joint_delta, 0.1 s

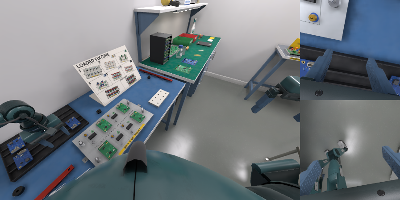R joints 101 103 -79 124 -80 109 -135, 266 -446 269, 0 0 -100, -39 -92 0, 110. L joints 89 84 -109 115 -99 72 82, 351 399 70, 0 0 -100, -76 65 0, 61. Torso joints 456. Base. Camera 110 -8 535, 70 -7 -72, -10 -99 0

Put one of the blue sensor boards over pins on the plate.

L486574510461512491386500 B500500500
